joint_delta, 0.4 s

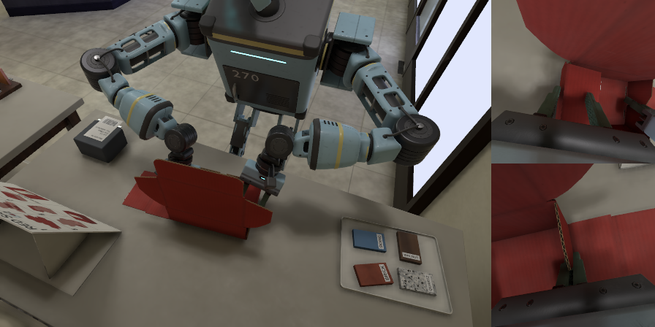R joints 111 33 -107 110 -125 69 -98, 514 -125 18, 37 2 -93, 8 -100 0, 3. L joints 110 39 -96 119 -124 69 -93, 506 101 93, 42 -20 -89, -3 -98 20, 47. Torso joints 398. Base. Camera 937 205 778, -63 -18 -76, -32 95 4

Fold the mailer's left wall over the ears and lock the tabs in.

R491496495490495490497501 L501447480464485555523499 B500500500
